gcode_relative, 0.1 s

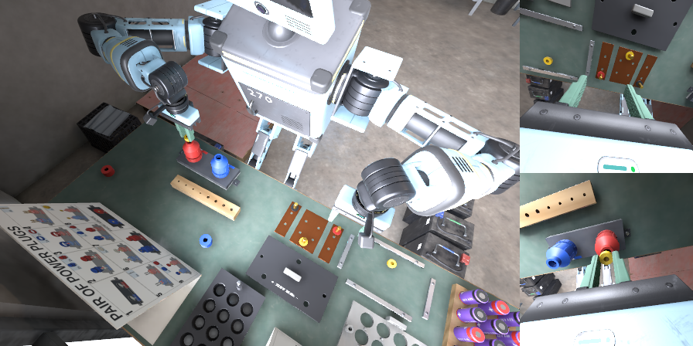R 346 -184 142, 0 0 -100, -1 -100 0, 23. L 378 360 174, -1 -1 -100, 1 -100 1, 68. Base. Camera 686 270 754, -47 -25 -85, -51 86 3

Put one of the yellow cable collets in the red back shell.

T1 G91 G1 X0.0 Y0.0 Z0.0 A0.0 B0.0 C0.0 S0.3
